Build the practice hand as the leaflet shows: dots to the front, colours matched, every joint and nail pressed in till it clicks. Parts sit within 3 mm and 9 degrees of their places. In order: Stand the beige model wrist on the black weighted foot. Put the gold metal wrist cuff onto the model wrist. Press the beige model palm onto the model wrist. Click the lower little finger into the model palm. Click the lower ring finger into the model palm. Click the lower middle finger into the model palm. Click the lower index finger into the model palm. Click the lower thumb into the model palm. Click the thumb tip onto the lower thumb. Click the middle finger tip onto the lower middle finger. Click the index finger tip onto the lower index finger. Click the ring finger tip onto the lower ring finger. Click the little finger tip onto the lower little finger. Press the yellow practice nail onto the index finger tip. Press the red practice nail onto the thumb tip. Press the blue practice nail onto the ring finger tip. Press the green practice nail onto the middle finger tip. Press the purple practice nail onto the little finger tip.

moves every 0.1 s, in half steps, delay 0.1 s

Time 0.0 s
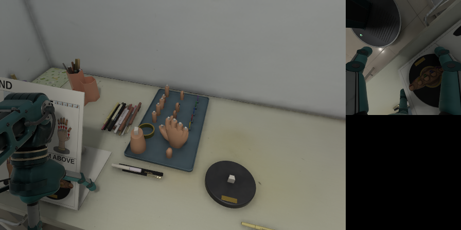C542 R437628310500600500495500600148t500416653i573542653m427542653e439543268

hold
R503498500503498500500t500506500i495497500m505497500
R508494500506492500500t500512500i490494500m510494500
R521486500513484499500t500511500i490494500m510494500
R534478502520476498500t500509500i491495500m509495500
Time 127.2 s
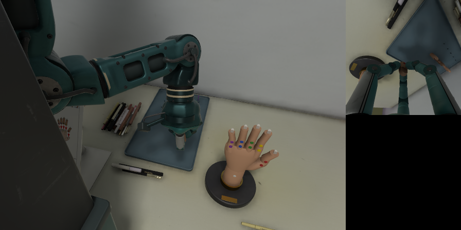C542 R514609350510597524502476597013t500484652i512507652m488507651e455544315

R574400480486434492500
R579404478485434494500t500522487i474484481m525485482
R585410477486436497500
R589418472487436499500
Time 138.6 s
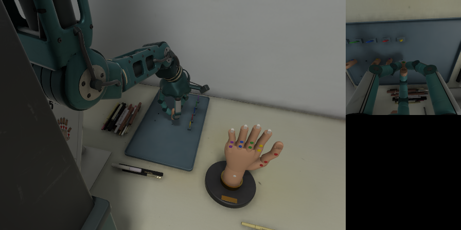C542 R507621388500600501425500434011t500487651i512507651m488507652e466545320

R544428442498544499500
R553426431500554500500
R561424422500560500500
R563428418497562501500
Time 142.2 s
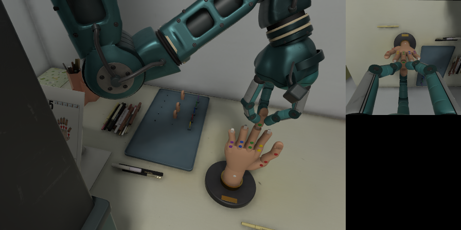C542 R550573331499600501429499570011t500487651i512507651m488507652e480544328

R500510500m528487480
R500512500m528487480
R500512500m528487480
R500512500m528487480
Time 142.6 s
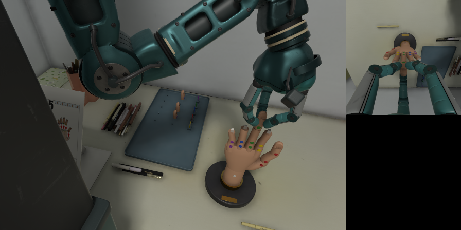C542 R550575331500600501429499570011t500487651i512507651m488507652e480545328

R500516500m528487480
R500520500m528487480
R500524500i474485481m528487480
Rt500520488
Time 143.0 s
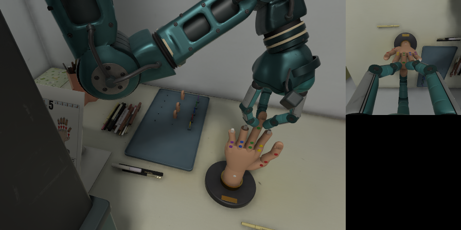C542 R550576331501600501429500570010t500487651i512507651m488507651e479545327

R504502500500500500500
R502502501
hold
hold
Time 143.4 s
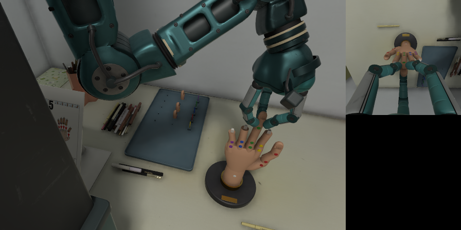C542 R550576331501600501429500570011t500488651i512507651m488507651e479545327

hold
hold
R502500501
hold
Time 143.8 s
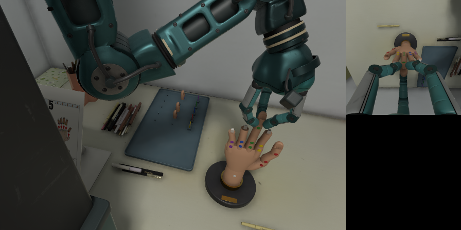C542 R550575331501600501429500570011t500487651i512507651m488507651e479545327

hold
hold
hold
R500500500
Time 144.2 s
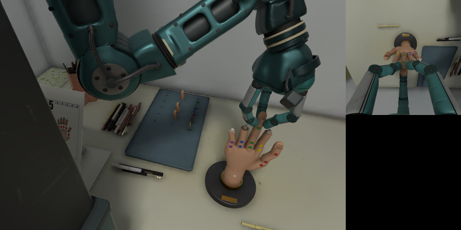C542 R550575332501600501429500570011t500487651i512507651m488507651e479545327

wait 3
Rt500513493i482489489m518490489
Rt500503499i495497498m505497498
Rt500499500i501500500m499500500
Rt500499500
Rt500499499i501501499m499501499
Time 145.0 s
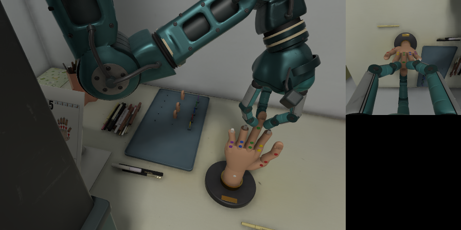C542 R550575332501600501429500570015t500485652i514508652m487508652e479545327

Rt500499499
Ri501501500m499501500
Rt500499500
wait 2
R500496500
R500488500501500503500
R499474502m499501500
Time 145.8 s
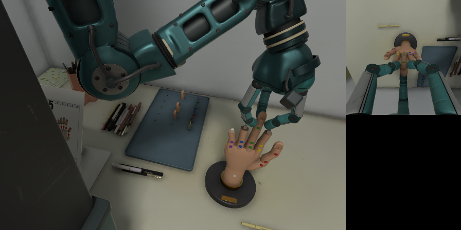C542 R550575332501600501429500570018t500484651i515509651m486508652e479545327

R497460505500496500500t500498501m498501500
R495454513499490497500i501501500
R488460525499482497500t500497501i501501501
R479474537499474497500m499501501
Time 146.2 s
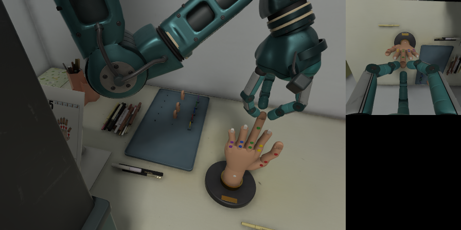C542 R549568333501600501426500568020t500482652i516509651m484509652e482544328

R472496549498464496500
R467514562497456494500
R461530577495448493500
R454542589495440493500
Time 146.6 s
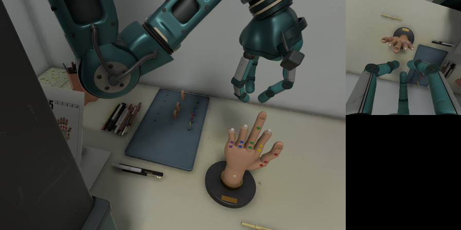C542 R544566342504600500412503548023t500480652i517510652m483510653e476545328

R451552594495434493500
R450556596493434492500
R450560596492434493500
R450564596492434493500
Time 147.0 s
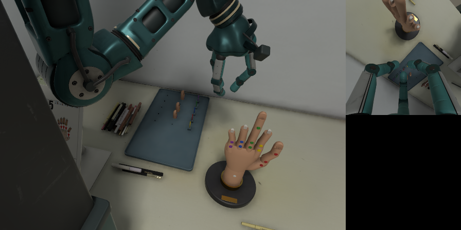C542 R535576361510599497401510505023t500480652i517510652m483510653e466545323

R452566597492434493500
R452568597490434494500
R452570597487434495500
R450574596487436495500
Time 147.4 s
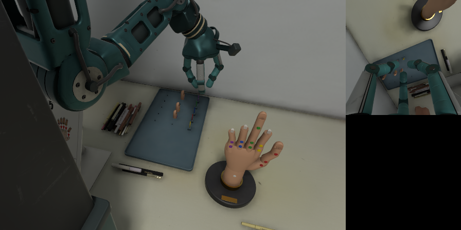C542 R525589381517598495410513458023t500480652i517510652m483510653e466545321

R450580596487436495500
R454582589488440498500
R464578576489448499500
R473572560491460500500
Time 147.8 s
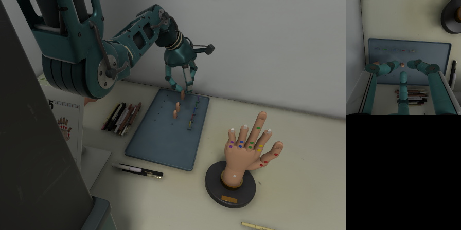C542 R515605400523597493438509422023t500480652i517510652m483510653e469545328

R483568538494472499500
R490560522497482501500
R495542509
R500524504500498500500
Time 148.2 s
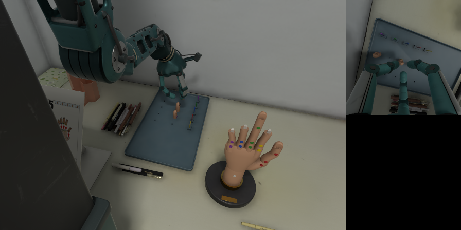C542 R510619409526596493457504410023t500480652i517510652m483510653e471544337

R499514502
R499508502
R500504500502500501500
hold
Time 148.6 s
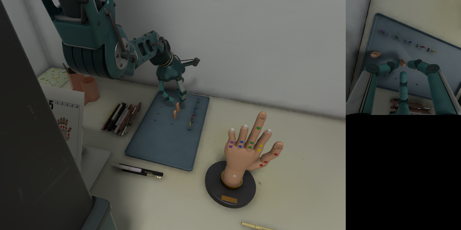C542 R510623410526596493458504409023t500480652i517510652m483510653e472544339

hold
R503504499t500499500i501501500m499500500
R503510499
R503522499499498497500
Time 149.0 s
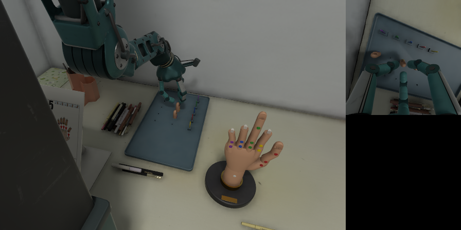C542 R510624410525597493458505409023t500480652i517510652m483510653e472544339

R503530499
R500534500
R500532500
R500526500
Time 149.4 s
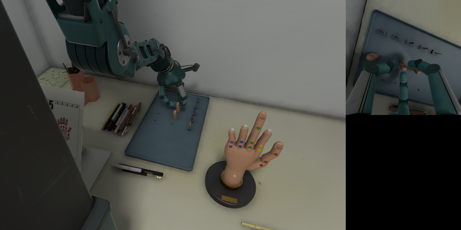C542 R511629410527596493459505409025t500480652i518510652m482510653e473544341

R500516500
hold
R500502500
hold
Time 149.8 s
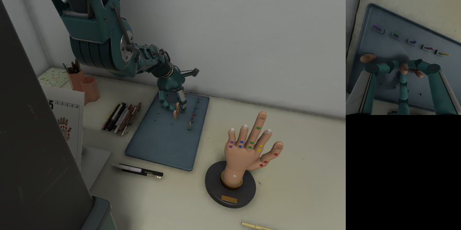C542 R511633410526596493459505409025t500480652i518510652m482510653e473543344

hold
Rt500502501i498499500m503498500
Rt500504501i496498500m505497500
Rt500505500i496498500
Rt500506500i496497500m505497500
